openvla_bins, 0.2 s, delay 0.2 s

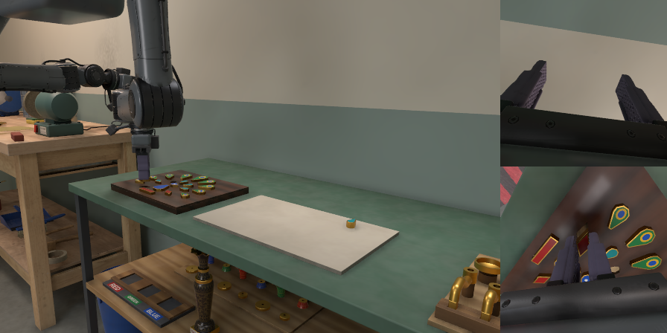R -311 23 1126, -1 98 21, -16 -21 96, 17. L -371 -283 1363, 62 1 78, -77 -18 62, 94. Base. Camera 323, 1 -98 -21

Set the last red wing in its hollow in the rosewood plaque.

128 134 129 126 130 127 0 128 128 128 128 128 128 255 128 128 128
